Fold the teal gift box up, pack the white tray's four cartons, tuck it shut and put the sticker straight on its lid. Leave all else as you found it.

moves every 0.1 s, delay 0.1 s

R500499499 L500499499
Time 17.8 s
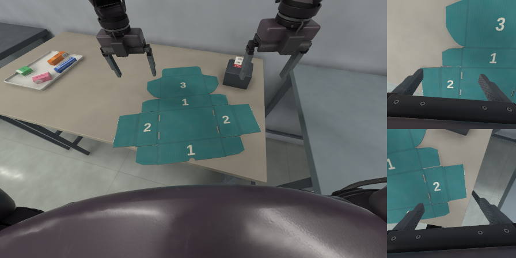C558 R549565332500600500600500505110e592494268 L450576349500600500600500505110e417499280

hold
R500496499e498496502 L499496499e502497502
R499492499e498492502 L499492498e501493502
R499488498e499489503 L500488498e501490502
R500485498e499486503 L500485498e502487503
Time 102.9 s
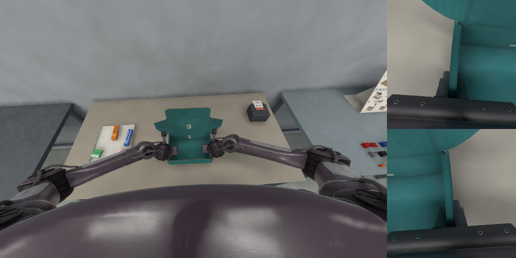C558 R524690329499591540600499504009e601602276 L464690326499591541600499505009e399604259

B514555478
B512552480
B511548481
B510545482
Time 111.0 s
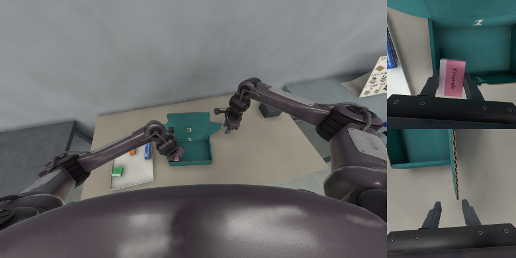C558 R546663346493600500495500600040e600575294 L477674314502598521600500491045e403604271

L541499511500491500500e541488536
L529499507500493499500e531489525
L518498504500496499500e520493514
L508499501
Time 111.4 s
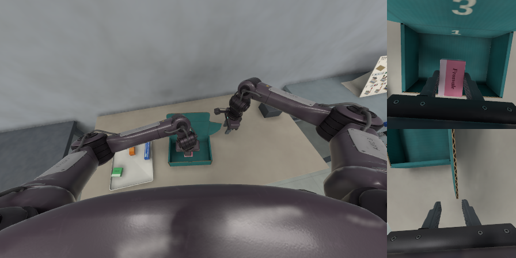C558 R545663345493600500495500600040e599575294 L492674319499598521600500503045e420599288

hold
hold
hold
hold
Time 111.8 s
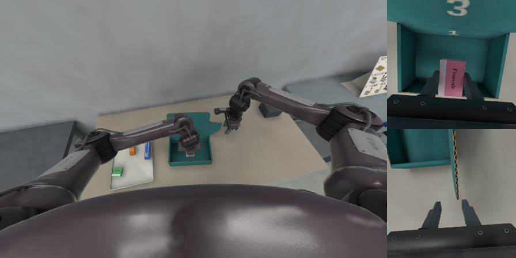C558 R545663345493600500495500600040e599575294 L494674319499598521600500504045e423599289

hold
L499521499
L499542499
L498551498e503510492
L498548499e506507495
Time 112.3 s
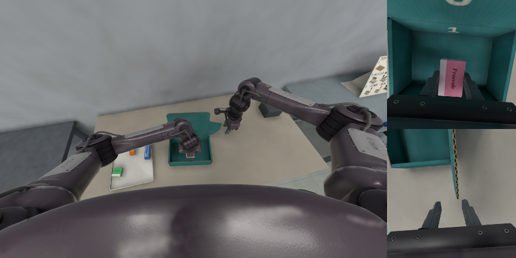C558 R545663345493600500495500600040e599575294 L494683320499598520600500504045e422601287

L499534499e506505497
L499517499501500500514
L499506499
hold
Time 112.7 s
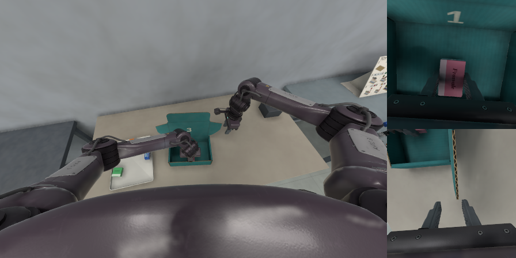C558 R545663345493600500495500600040e599575294 L494698320499598521600500504045e425604285

hold
hold
hold
hold
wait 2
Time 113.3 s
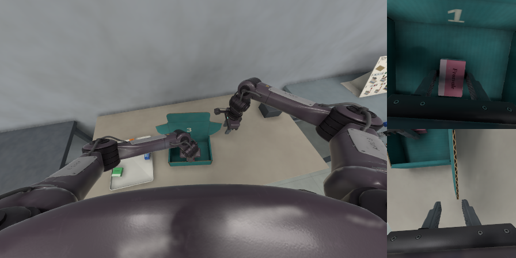C558 R545663345493600500495500600040e599575294 L494699320499598521600500504059e425604285

hold
L498473499
L497446499500500500491e491490506
L488441501500499500500e487487507
L475452502500498500500e480486504
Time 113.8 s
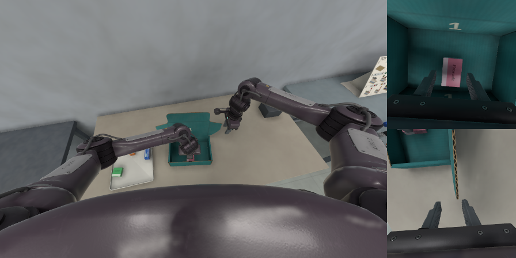C558 R545663345493600500495500600040e599575294 L493684320499598521600500504059e422602286

L457472505499497500500
L442490508500497500500
L435498508500497500500
L435500507500497500500
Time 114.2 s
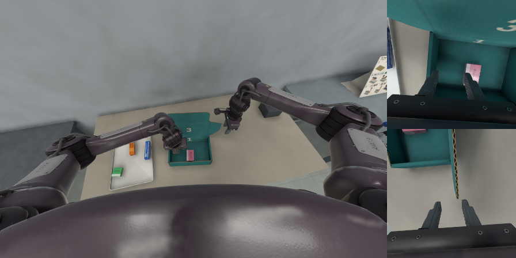C558 R545663345493600500495500600040e599575294 L473675322498598521600500508050e407596283

L438502507500496500500
L441505507500496500500e467482478
L444511507500497500500e473483480
L447515507500497500500
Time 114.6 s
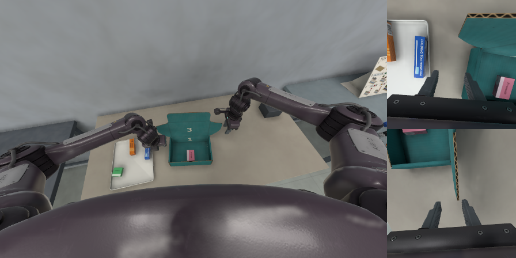C558 R546663346493600500495500600040e600575294 L447676326497598521599500514050e390589272

L454516505
L462515504500498500500
L474512503
L484507501501499501500
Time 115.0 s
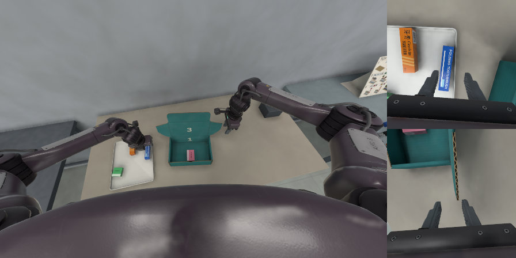C558 R546663346493600500495500600040e600575294 L428683329497598520599500517050e383585265

L492503500
hold
hold
hold
hold
